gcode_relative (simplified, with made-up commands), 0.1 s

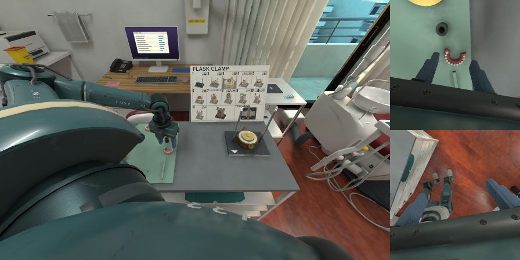R 373 -303 476, 0 0 -100, 0 -100 0, 110. L 306 417 58, 0 0 -100, 37 -93 0, 57. Base. Head 42 45. Camera 90 55 545, 52 47 -71, 67 -74 0

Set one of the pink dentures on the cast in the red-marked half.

G4 P0
